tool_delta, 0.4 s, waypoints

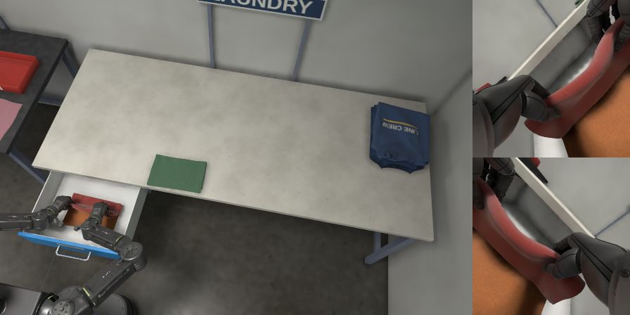R -637 1749 587, 0 95 30, 1 -30 95, 2, tips 16 33 104, 20 49 106, 4 47 105, -10 43 101, -23 42 92. L -793 1750 616, 11 95 28, -34 30 -89, 3, tips 13 -28 106, 18 -45 106, 1 -42 106, -10 -38 101, -23 -40 92. Base. Camera 2467, 2 89 45, 100 -2 0

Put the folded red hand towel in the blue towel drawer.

R504477515512499500498t501530483i496481492m500491496r500498499l500501500 L503523514489500500497t504462480i498522489m502509495r501503499 B500500500
